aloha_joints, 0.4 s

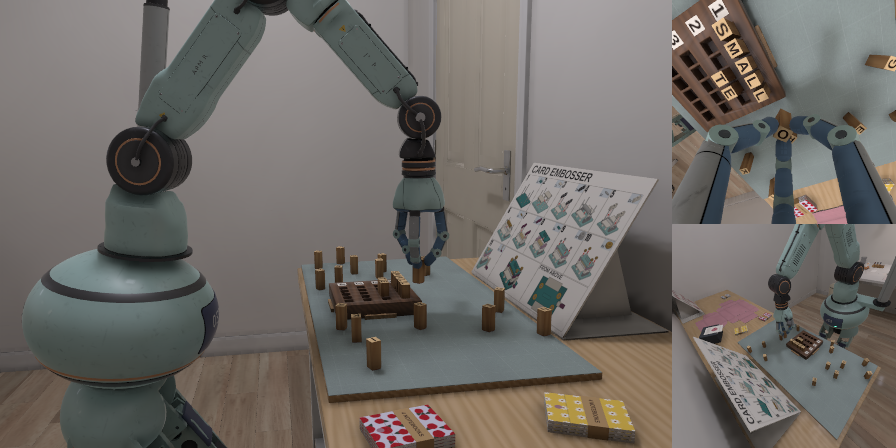R joints 10 23 108 2 40 45, 446 -82 123, 0 -1 -100, 56 -83 1, 15, tips 0 -15 147, 14 8 147, -14 8 146. Torso joints 269. Base. Camera 189 -1007 364, 11 98 -18, 99 -12 -3
[0.173, 0.406, 1.891, 0.027, 0.701, 0.779, 0.11, 0.000, -0.015, 0.147, 0.014, 0.008, 0.147, -0.014, 0.008, 0.146, 0.269, 0.000, 0.000, 0.000]

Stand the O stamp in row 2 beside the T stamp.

[-0.001, 0.301, 2.081, -0.002, 0.618, 1.495, 0.00, 0.000, -0.011, 0.145, 0.007, 0.004, 0.144, -0.008, 0.005, 0.143, 0.269, 0.000, 0.000, 0.000]
